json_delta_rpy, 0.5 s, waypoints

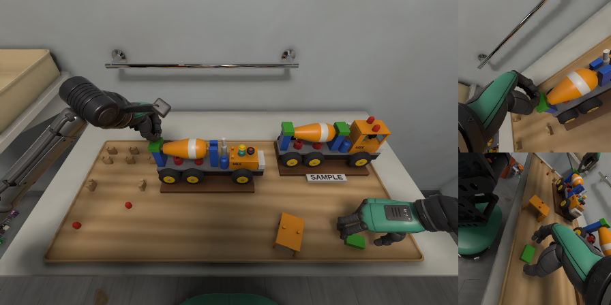R 291 -316 790, 0 0 -100, 29 96 -1, 61, tips 15 9 124, 24 84 126, 6 85 125, -10 40 66, -22 39 59. L 506 196 909, 3 -1 -100, -100 2 -3, 0, tips 16 -45 121, 23 -54 124, 6 -55 123, -10 -41 59, -22 -41 54. Base. Head 0 43. Camera 131 -1 1294, 64 0 -76, 0 -100 0

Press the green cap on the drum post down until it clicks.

{"right": {"position": {"x": 4.3, "y": 0.4, "z": -17.4}, "rotation": {"roll": -0.1, "pitch": 0.2, "yaw": 0.0}, "grip": 0.56, "thumb": {"thumb_x": 0.0, "thumb_y": 6.0, "thumb_z": 0.0}, "index": {"index_x": 0.0, "index_y": -5.0, "index_z": 0.0}, "middle": {"middle_x": 0.0, "middle_y": -5.5, "middle_z": 0.0}, "ring": {"ring_x": 0.0, "ring_y": 0.0, "ring_z": -0.1}, "little": {"little_x": 0.3, "little_y": -0.1, "little_z": -0.4}}, "left": {"position": {"x": -2.7, "y": 1.0, "z": 2.4}, "rotation": {"roll": 0.2, "pitch": 1.8, "yaw": -0.5}, "grip": 0.04, "thumb": {"thumb_x": 0.0, "thumb_y": 6.7, "thumb_z": 2.0}, "index": {"index_x": 0.4, "index_y": -2.5, "index_z": 1.0}, "middle": {"middle_x": 0.0, "middle_y": -1.5, "middle_z": 1.0}, "ring": {"ring_x": -0.1, "ring_y": -0.4, "ring_z": 0.6}, "little": {"little_x": 0.8, "little_y": 0.3, "little_z": 0.6}}, "base": {"forward": 0.0, "left": 0.1, "turn_left": 0.0}, "head": {"pan": 0.1, "tilt": 0.0}}
